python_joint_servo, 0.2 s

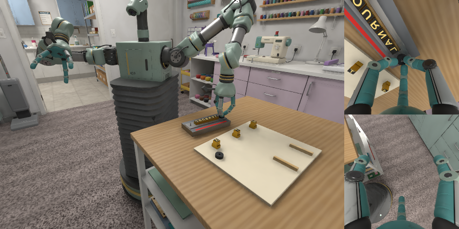R joints 87 63 -45 141 -127 110 -49, 418 -221 1026, 61 31 -73, 10 -95 -31, 142, tips 0 -82 147, 71 41 147, -71 41 147. L joints 12 132 -50 136 -89 47 -130, 200 480 833, 0 0 -100, -70 -72 0, 15, tips 0 13 145, 9 -13 146, -17 -2 146. Torso joints 227. Base. Camera 945 503 1166, -85 -31 -43, -34 94 -1
right.servo_j([1.510, 1.097, -0.791, 2.454, -2.225, 1.916, -0.847])
right.gripper.move(0.142)
right.move_thumb(0.000, -0.082, 0.147)
right.move_index(0.071, 0.041, 0.147)
right.move_middle(-0.071, 0.041, 0.147)
left.servo_j([0.211, 2.298, -0.870, 2.371, -1.549, 0.820, -2.274])
left.gripper.move(0.015)
left.move_thumb(0.000, 0.013, 0.145)
left.move_index(0.009, -0.013, 0.146)
left.move_middle(-0.017, -0.002, 0.146)
torso.move(0.227)
base.move(0.000, 0.000, 0.000)

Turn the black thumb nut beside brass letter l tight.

left.servo_j([0.216, 2.303, -0.866, 2.371, -1.539, 0.828, -2.286])
left.gripper.move(0.013)
left.move_thumb(0.000, 0.019, 0.146)
left.move_index(0.014, -0.011, 0.146)
left.move_middle(-0.016, -0.008, 0.146)
